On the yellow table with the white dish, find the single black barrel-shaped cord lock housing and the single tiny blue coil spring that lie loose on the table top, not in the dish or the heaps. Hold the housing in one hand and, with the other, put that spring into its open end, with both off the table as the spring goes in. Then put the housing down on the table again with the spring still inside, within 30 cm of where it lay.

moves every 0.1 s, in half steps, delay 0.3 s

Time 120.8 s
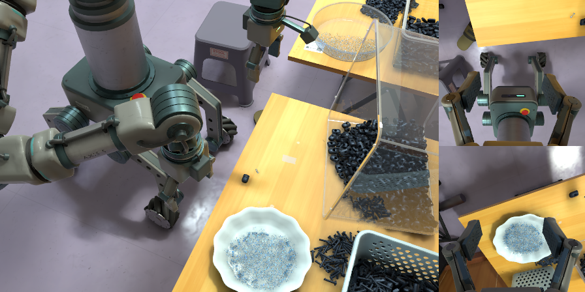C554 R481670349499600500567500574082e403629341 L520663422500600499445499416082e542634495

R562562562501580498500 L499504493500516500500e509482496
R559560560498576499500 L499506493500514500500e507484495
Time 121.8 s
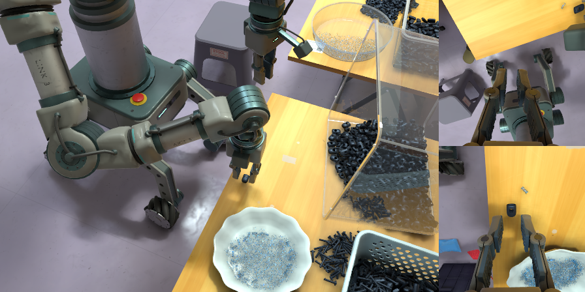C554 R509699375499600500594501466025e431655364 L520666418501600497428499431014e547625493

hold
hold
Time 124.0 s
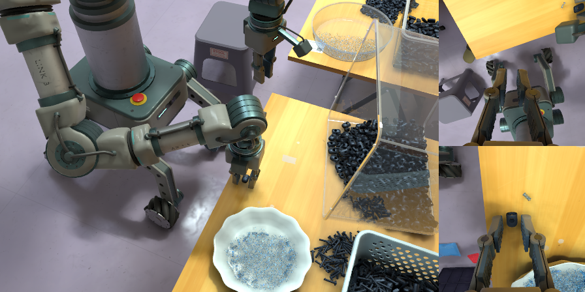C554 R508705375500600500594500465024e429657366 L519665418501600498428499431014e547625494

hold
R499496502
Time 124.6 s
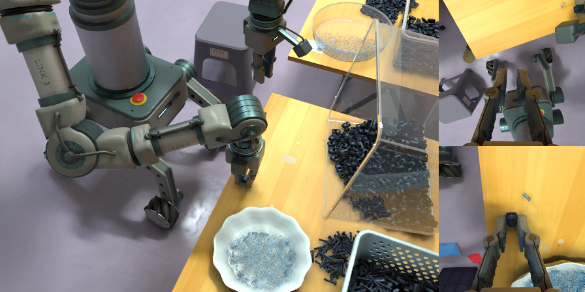C554 R508705375500600500594500465014e429657366 L519666418501600498428499431014e547625494

R501446464533518486500 L497530462498510499500
R501444455543522482500 L497546442498514499500
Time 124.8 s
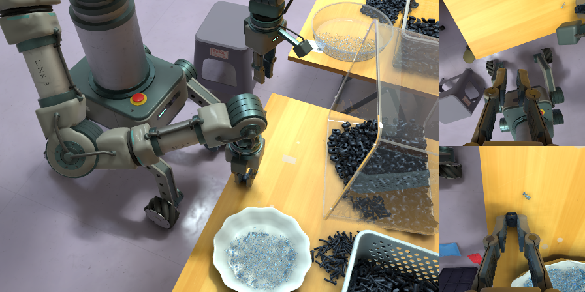C554 R508703375501600501594500465014e429657365 L520666418501600498428499431014e547625493

R504446450548524482500 L495558427499518497500
R504448450550524483500 L496566418499520497500
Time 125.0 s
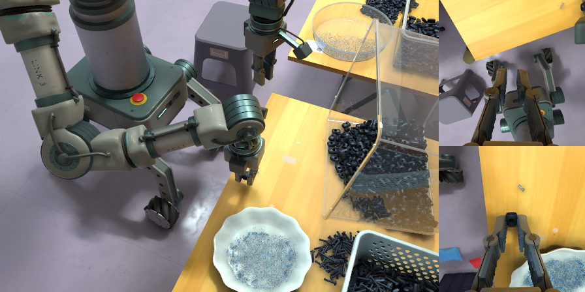C554 R508700373503600505593499462014e427656364 L520666418501600498427499432014e546625492

R502448449550522486500 L496568417496520498500
R503448452549520488500 L496564418496520498500
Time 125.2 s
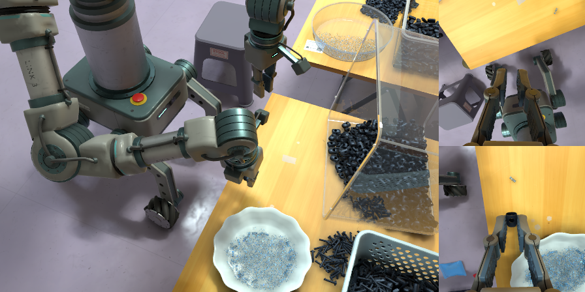C554 R509692368512597523588500453014e424655362 L519672411501600498423499436014e544627487

R504452454546520490500 L495562423495520497500
R503462465536514492500 L495554432495518497500
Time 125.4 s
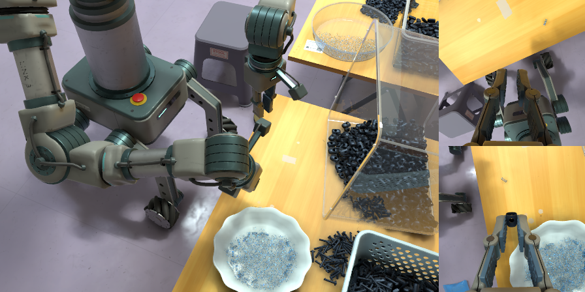C554 R509687362520590539584504446014e422654361 L519680402501600498419500442014e540628480

R501474480522508496500 L497542446496514498500
R501484494510504498500 L498526465496510498500
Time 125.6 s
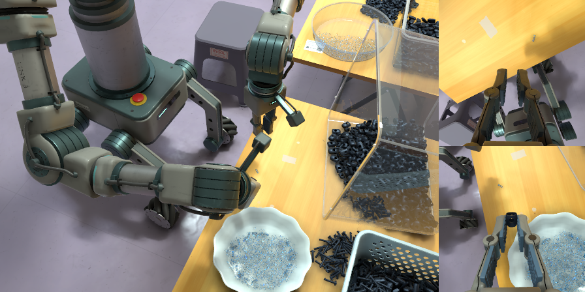C554 R509682356528580553580511441014e423653360 L518687393501600498415500448014e534629473

L498512483
R499496502500500500500 L499502493
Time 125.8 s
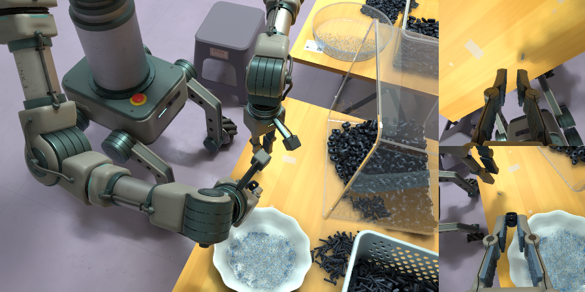C554 R510678352534571562577518438014e424652359 L518694385502600497411500454014e529630466

hold
hold
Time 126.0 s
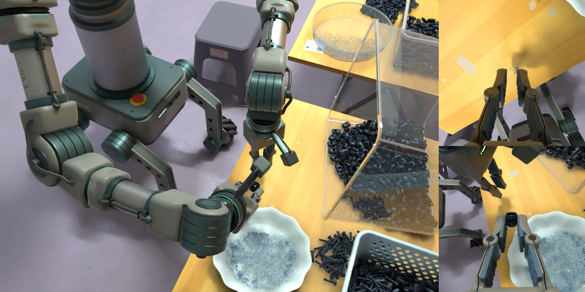C554 R510676351535567565576520438014e425652359 L518697380502600497409500458014e525630462

hold
L497506501500502500500
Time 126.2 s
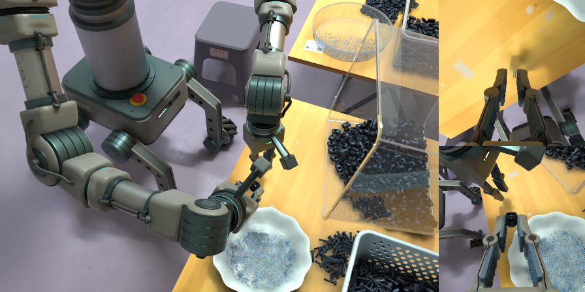C554 R510676351535567565576520438014e425652359 L518698379502600496409500458014e524630461

L496516500500504500500
L494524499498506499500
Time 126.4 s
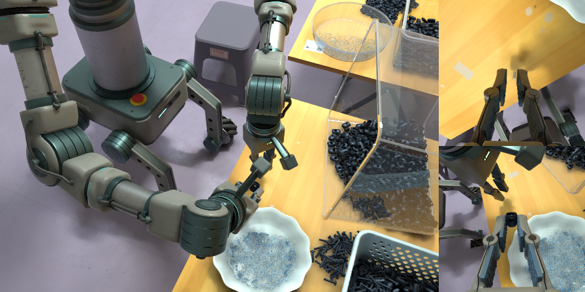C554 R510676351535567565576520438014e425652359 L518698379502600496409500458014e524630461

L494524499
L495520502
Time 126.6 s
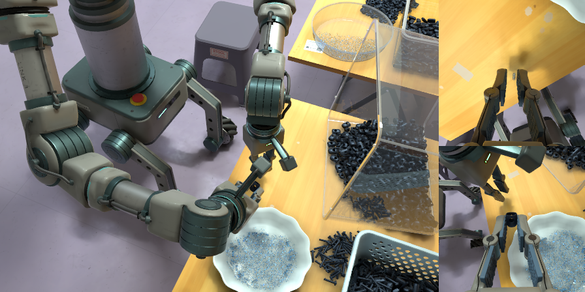C554 R510676351535567565576520438014e425652359 L517699379502600496409500459014e523630461

L496514503e493500492
L501506503e495498493
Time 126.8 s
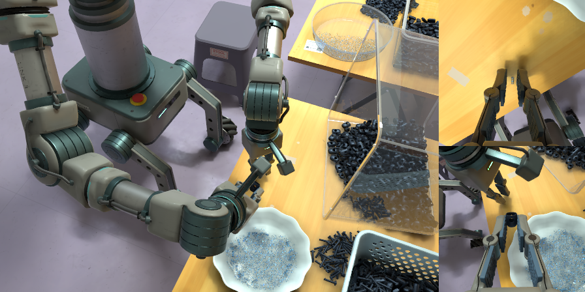C554 R510676351535567565576520438014e425652359 L517703379502600495408500461014e522631460

L501506503
L501506503
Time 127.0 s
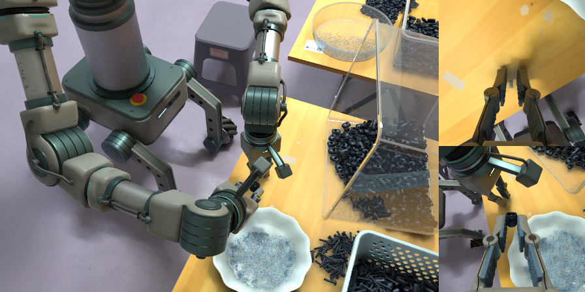C554 R510676351535567565576520438014e425652359 L516704378502600495408500461014e521632460

L501506503500500500500
hold
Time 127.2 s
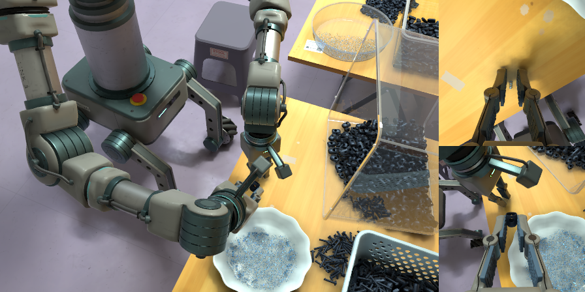C554 R510676351535567565576520438014e425652359 L516705378502600495408500461014e521632460

hold
L500504504
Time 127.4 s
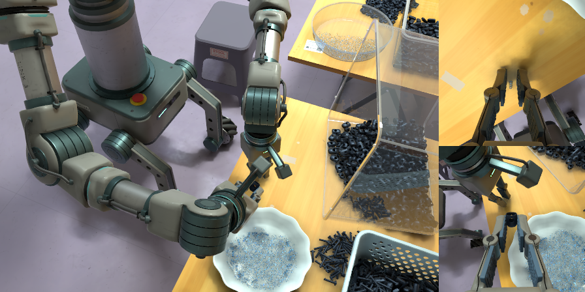C554 R510676351535567565576520438014e425652359 L516705378502600495408500461014e521632460

L498502504
L498500504
L498500504498500499493
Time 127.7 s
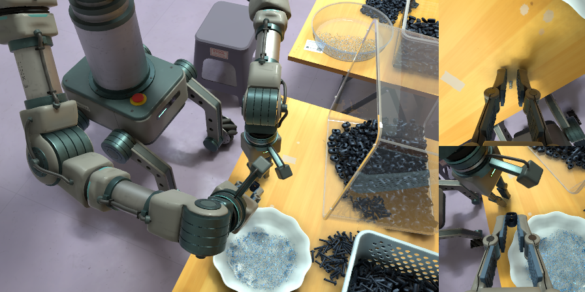C554 R510676351535567565576520438014e425652359 L516705378502600495408500461014e521632459

L498500504498500499486
L500500504500500500500
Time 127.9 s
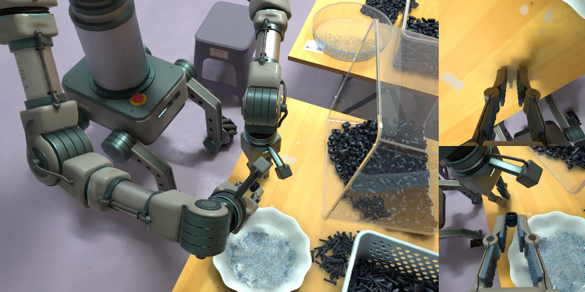C554 R510677351535567565576520438014e425652359 L516705378502600495408500461014e521632460

hold
hold
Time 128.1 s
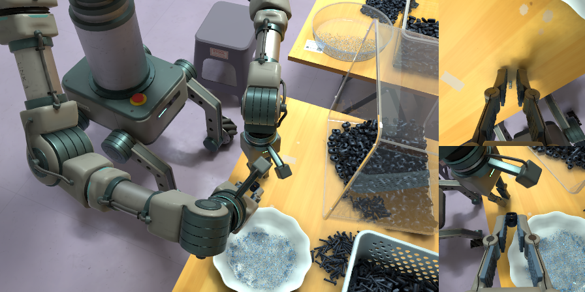C554 R510677351535567565576520438014e425652359 L516705378502600495408500461013e521632460

L500492504
L500484504498500499500
